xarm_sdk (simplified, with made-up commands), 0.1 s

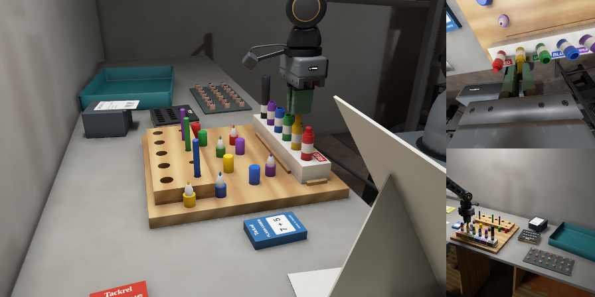R 352 -111 156, 0 0 -100, 7 -100 0, 11. Base. Camera 610 550 386, -14 -90 -42, -99 16 -2
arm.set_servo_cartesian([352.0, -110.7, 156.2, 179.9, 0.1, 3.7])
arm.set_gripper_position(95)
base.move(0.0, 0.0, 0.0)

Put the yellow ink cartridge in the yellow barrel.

arm.set_servo_cartesian([352.0, -110.7, 139.1, 179.9, 0.0, 3.7])
arm.set_gripper_position(0)
